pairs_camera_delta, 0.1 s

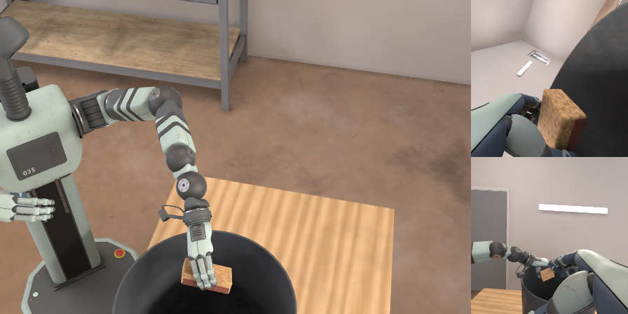R -423 92 1174, 60 0 80, 79 16 -59, 81, tips 13 -10 103, 18 89 104, 3 90 105, -11 90 102. L -69 265 1244, 24 90 37, -1 -37 93, 60, tips 13 -4 104, 17 -76 105, 3 -76 106, -10 -75 102. Camera 1552, -1 -69 -72

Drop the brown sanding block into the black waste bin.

R: position x=+0 y=+0 z=+0 rotation rx=-0.1 ry=+0.0 rz=+0.0 | L: position x=+0 y=-2 z=-1 grip=-1 thumb thumb_x=-1 thumb_y=-2 thumb_z=+0 index index_x=+0 index_y=+0 index_z=+0 middle middle_x=+0 middle_y=+0 middle_z=+0 ring ring_x=+0 ring_y=+0 ring_z=+0
